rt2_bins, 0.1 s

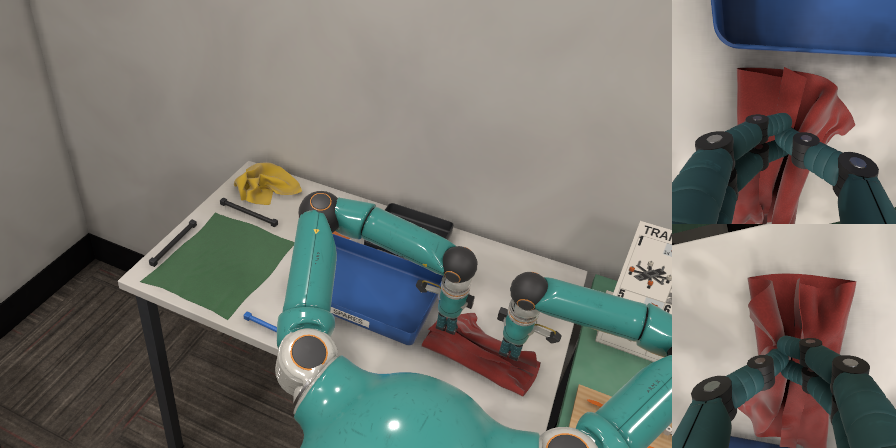R 447 -100 73, 24 -2 -97, -97 7 -24, 0, tips 0 -5 145, 12 3 147, -12 4 146. L 454 45 74, 24 -1 -97, 97 -3 24, 0, tips 0 1 141, 12 -2 145, -12 -1 145. Base. Camera -567 -84 1163, 71 29 -64, 42 -91 5

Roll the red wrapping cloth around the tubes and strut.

0 128 128 128 128 128 128 255 128 128 128 128 128 128 128 128 128 128 128 128 128 128 128 254 128 128 128 128 128 128 128 128 128 128 128 128
